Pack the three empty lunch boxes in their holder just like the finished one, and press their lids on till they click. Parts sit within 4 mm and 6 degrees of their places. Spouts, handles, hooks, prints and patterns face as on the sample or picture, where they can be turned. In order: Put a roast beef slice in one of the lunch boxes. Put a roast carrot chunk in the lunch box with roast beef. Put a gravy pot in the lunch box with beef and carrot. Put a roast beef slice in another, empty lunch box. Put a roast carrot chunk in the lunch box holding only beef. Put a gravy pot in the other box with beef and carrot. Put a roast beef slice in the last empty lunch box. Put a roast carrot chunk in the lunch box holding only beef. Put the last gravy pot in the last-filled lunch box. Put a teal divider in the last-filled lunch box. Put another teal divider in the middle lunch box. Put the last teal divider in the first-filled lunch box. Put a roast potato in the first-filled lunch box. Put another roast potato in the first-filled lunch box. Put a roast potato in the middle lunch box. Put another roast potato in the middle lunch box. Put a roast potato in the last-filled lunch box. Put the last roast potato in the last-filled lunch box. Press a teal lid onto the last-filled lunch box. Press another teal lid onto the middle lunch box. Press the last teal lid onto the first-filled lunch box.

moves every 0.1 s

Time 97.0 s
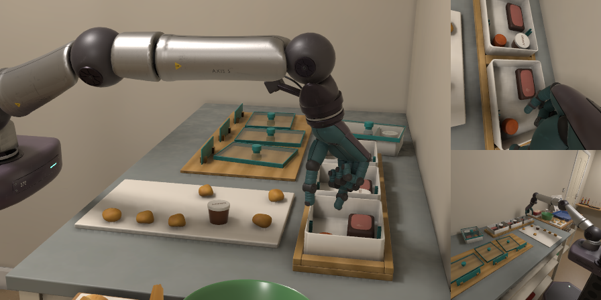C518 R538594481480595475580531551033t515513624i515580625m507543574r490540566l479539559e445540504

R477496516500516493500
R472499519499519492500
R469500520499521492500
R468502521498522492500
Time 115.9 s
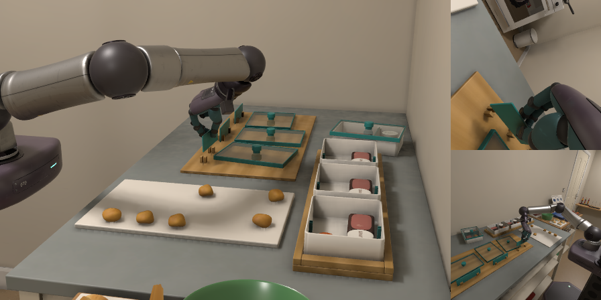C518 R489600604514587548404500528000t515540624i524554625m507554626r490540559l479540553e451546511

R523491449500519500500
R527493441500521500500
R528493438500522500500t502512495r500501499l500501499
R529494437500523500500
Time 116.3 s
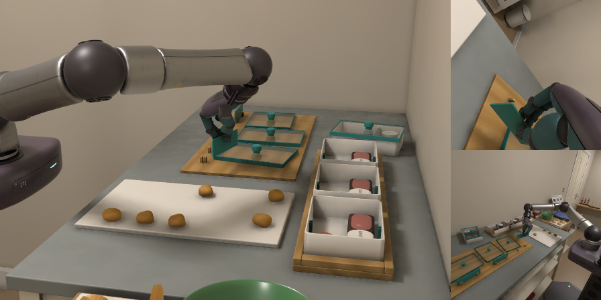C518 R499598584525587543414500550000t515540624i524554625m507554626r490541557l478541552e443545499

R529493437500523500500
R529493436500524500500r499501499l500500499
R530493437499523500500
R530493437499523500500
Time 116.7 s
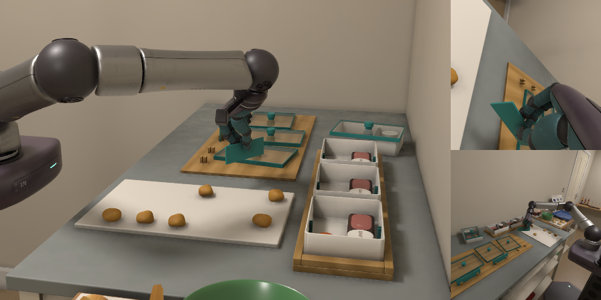C518 R509596563535587535430500572000t515540624i524554625m507554625r490542556l478542551e435543489

R530493438500523500500
R530494438500523499500
R529494438500524499500e487501487
R529495438499523500500e490503490
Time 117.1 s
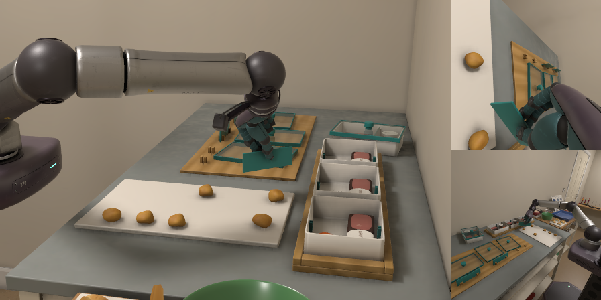C518 R520594541544587524452500588000t515540624i524554625m507554625r490542556l478542551e429542484

R530496438499523500500
R530497438500523500500
R530498438500524499500
R530499438500524499500
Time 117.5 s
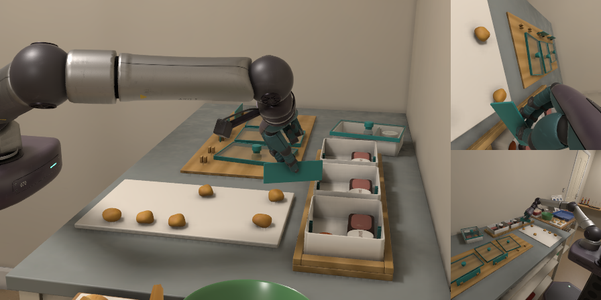C518 R530593520548587511478500597000t515540624i524554625m507554625r490542556l478542551e427544482

R531499438499523499500
R531499439499523500500
R531499440499523500500
R528499445500522500500
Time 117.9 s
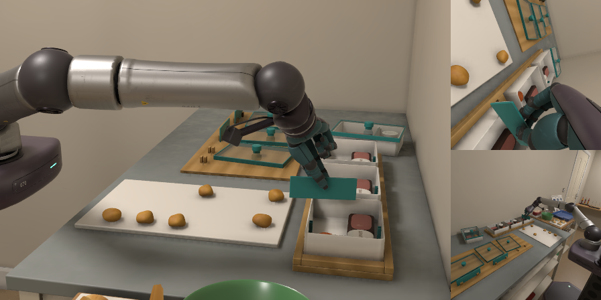C518 R541593498549587498504500600000t515540624i524554625m507554625r490542556l478542551e430546484

R524499451500519499500
R518502464499514499500
R511506477499509500500
R506508488499505500500
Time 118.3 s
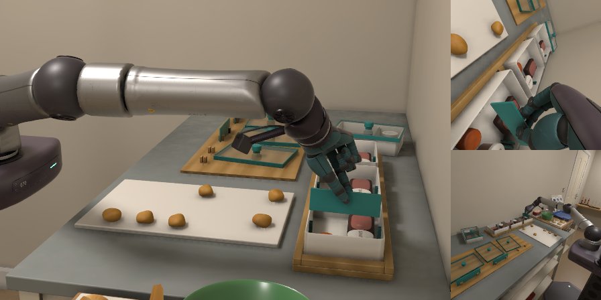C518 R547594487549587491519500598000t515540624i524554625m507554625r490542556l478542551e434549486

hold
hold
hold
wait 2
Rt501512496i498493497m499493496r500501499
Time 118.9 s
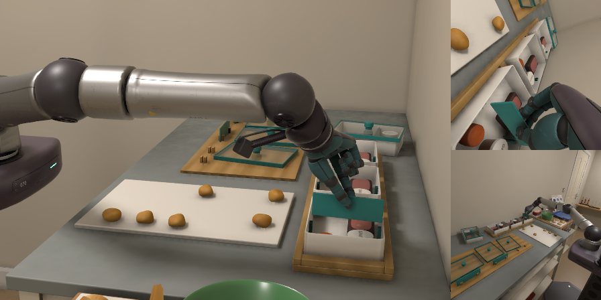C518 R547596485548587489521501598000t515540624i524554625m507554625r490542556l478542551e435550487

R499499502
hold
hold
hold
R498499501501500500500
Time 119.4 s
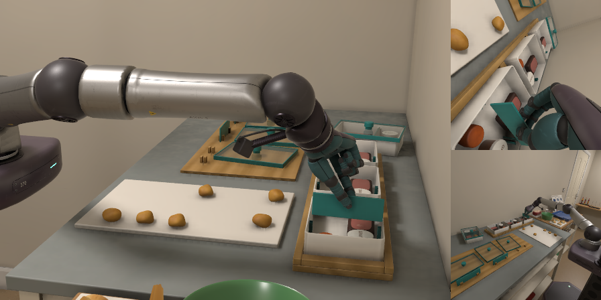C518 R547596485548587489521501598000t515540624i524553625m506553625r490543556l478542551e435550487

R497500500502497500500
R495501499504495499500
R496503499504495499500
R497505499
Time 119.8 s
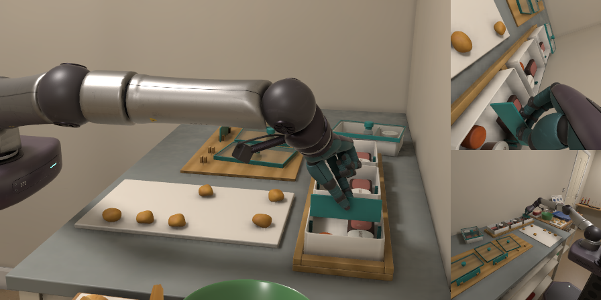C518 R547596485549587494517497599000t515540624i524553625m506553625r490543556l478542551e436552487

R498506500
R499507501
R499507501
R498507500
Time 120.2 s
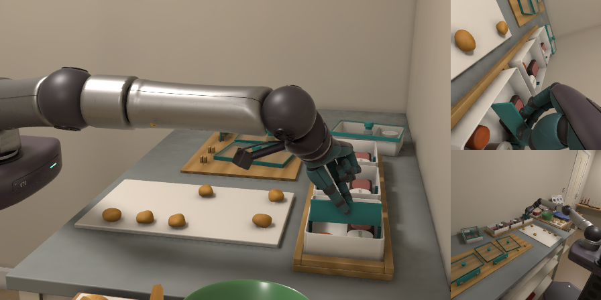C518 R547598485550587495516496599000t515540624i524553625m506553625r490543556l478542551e436554486

R498508500
R499508500
R499508501
R499508501
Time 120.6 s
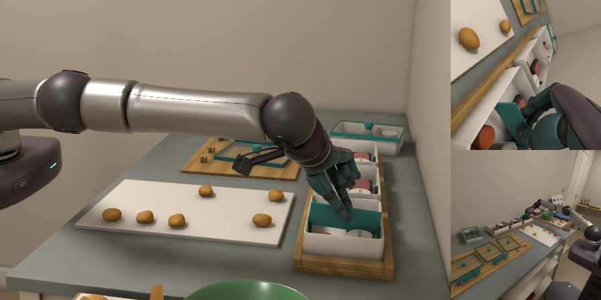C518 R546601485549587496516496599000t515539624i524553625m506553625r490543556l478542551e436555486

R499508501
R499508501
R499508501
R499508501
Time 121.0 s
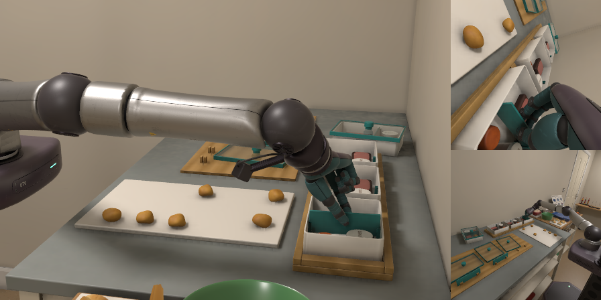C518 R546603485550587495516496599000t515539624i524553625m506553625r490543556l478542551e436556486

R499508501
R499508501
R499509501
R499508501
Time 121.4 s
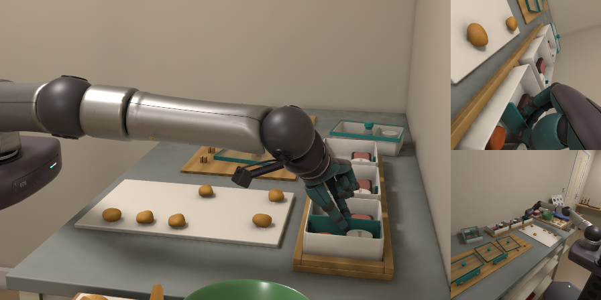C518 R546606485550587495516496599000t515539624i524553625m506553625r490543556l478542551e435557485

R499507501
hold
hold
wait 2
Rt501506498i499497499m500497499
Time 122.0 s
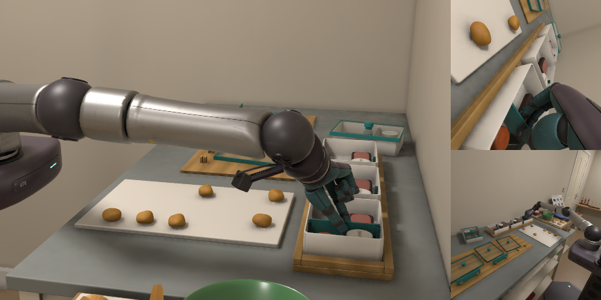C518 R546607485550587495516496599000t515539624i523554625m506553625r490543556l478542551e435558485

Rt500501500i500499500m500499500
Rt500498500i500502500m500502500
Rt500496500i500504500m500504500
Rt500495500i500506500m500507500r500499502l500499501
Rr500497503l501498505
Rr500498506l500499504
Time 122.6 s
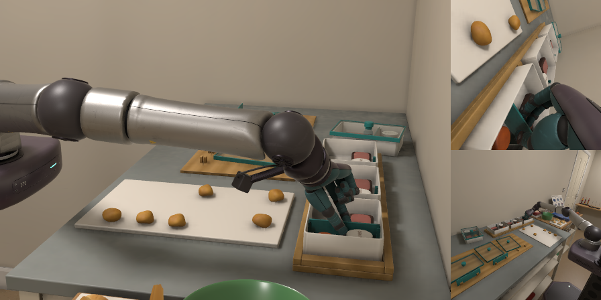C518 R546608485549587495516496599010t514534625i524559625m506560625r490541557l478540552e435558485

Rr500499504l501498504
Rl501499504
Rr500500502l501499504
Rr500500502l500501503
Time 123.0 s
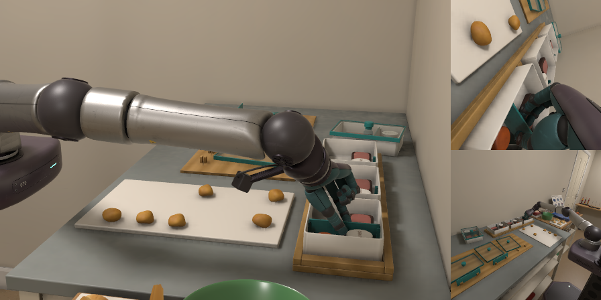C518 R546608485549587495516496599012t515533625i524560625m506561625r490540562l479539558e435558485

Rr500500502l500500502
R499493500r500500502
R499483500r500500502
R498475504500499500500t500499500i500502500m500501500r500500502
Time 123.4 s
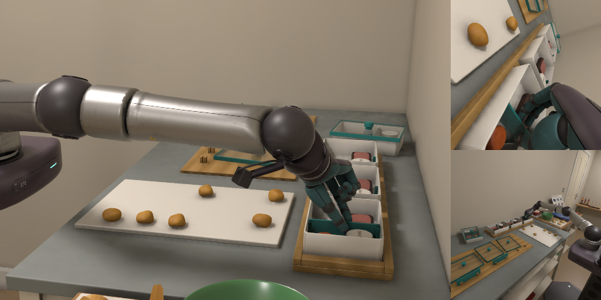C518 R546605485549587495516496599012t515533625i524560625m506561625r490540565l478539560e435557485

R496471509500498500500
R492474522500495500500e495486498
R488480537499491500500e491486495
R484488551499487500500
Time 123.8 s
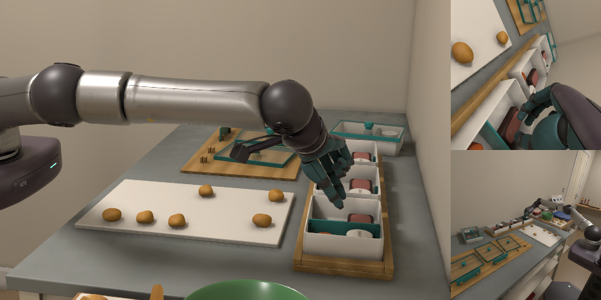C518 R545597491550587498511496599015t514532625i524562625m506562625r490540566l478539560e434552485

R481493560499484500500
R479497565500483500500
R478499566500483500500
R478499566500483500500
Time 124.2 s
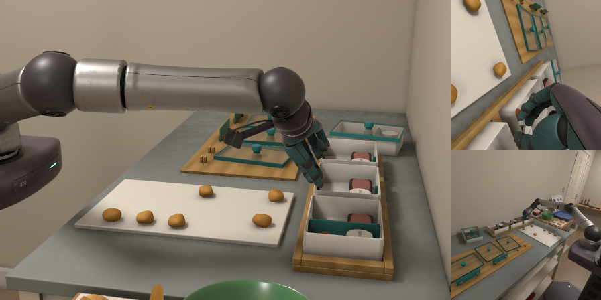C518 R538596515549587507490498599015t514532625i524562625m506562625r490540566l478539560e430547484

R479499567500483500500
R479499567500482500500
R479499567500482500500
R479499566500483500500e512500511
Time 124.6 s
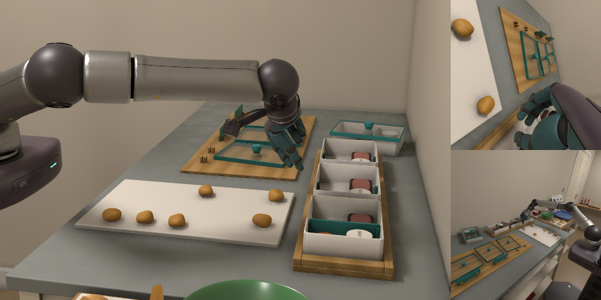C518 R531596538547587517470498595015t514532625i524562625m506562625r490540566l478539560e432544486

R479499566500483500500e514501513
R479500566500483500500
R479500566500483500500
R479499566500483500500
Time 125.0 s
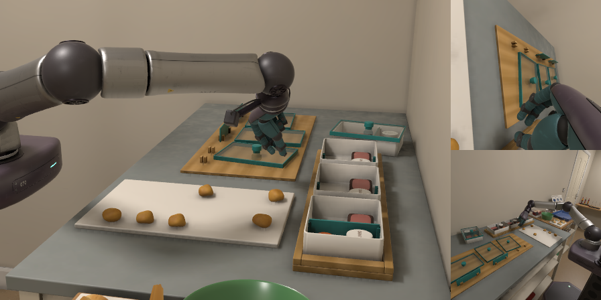C518 R524596561543587525452498588015t514532625i524562625m506562625r490540566l478539560e437544491

R480499566500483500500
R480499566500483500500
R480499566500483500500
R479499566500483500500
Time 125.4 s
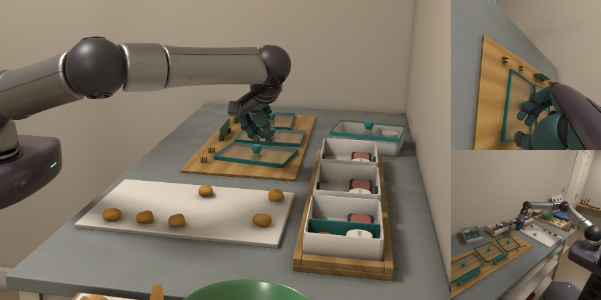C518 R518596583537587533436499577015t514532625i524562625m506562625r490540566l478539560e444544500

R479499566500482499500
R479499566501482499500
R480499565501483500500
R479499565500483500500
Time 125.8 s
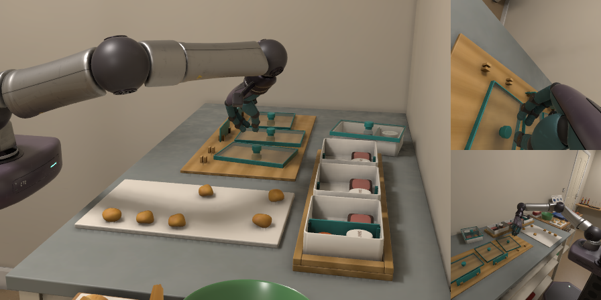C518 R511596606530587540421499562015t514532625i524562625m506562625r490540566l478539560e451545513

R480499566500483500500e520511550
R479499566500483499500
R480499566500483499500
R480499566500483499500
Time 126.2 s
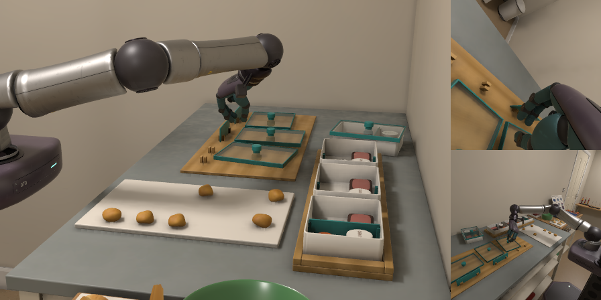C518 R505596629522587545411499545015t514532625i524562625m506562625r490540566l478539560e458548530

R479499566500483500500
R480501563500484500500
R481503557500485500500
R485506545500488499500
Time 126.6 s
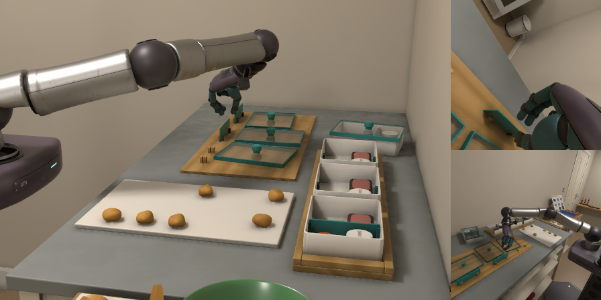C518 R499597650513587548404499527015t514532625i524562625m506562625r490540566l478539560e461551553

R489510531500492499500
R494510517
hold
hold
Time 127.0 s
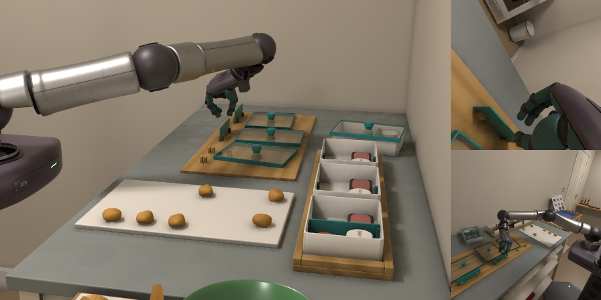C518 R497600656511587548403500522015t514532625i524562625m506562625r490540566l478539560e460554563

hold
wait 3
R498499498
hold
hold
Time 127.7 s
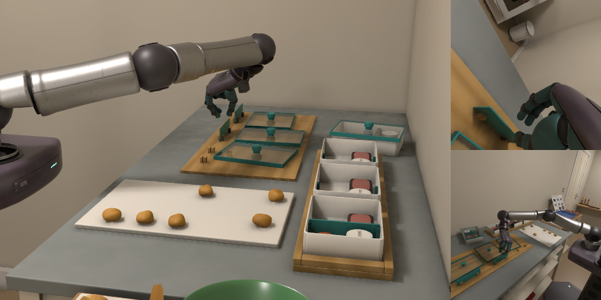C518 R497600656511587548403500523015t514532625i524562625m506562625r490540566l478539560e460554563

hold
hold
R500506500501499500500
R501513501
R500519501
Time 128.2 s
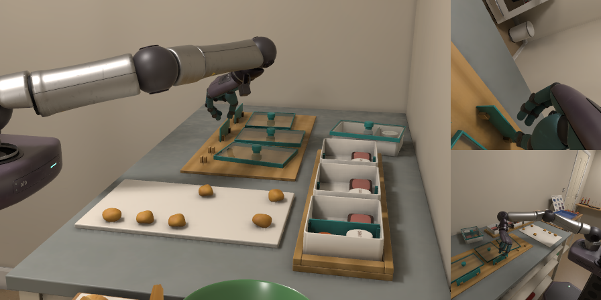C518 R497603656511587549402500522015t514532625i524562625m506562625r490540566l478539560e460555563

R499520501t501506500i500496500m500495500
R499518500
R499514499t500506500i500496500m500495500
R499508499t500506500i500496500m500495500
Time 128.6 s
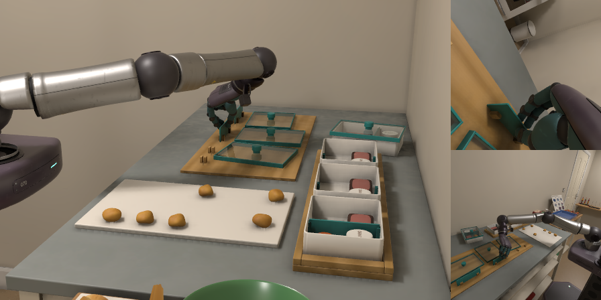C518 R497608657510587549402500522004t515538625i524558625m506556625r490540566l478539560e461558563

Rt500505500i500496500m500495500
Rt500501500i500495500m500495500
Ri500495500m500500499
Rt501505499i500499500m500498499
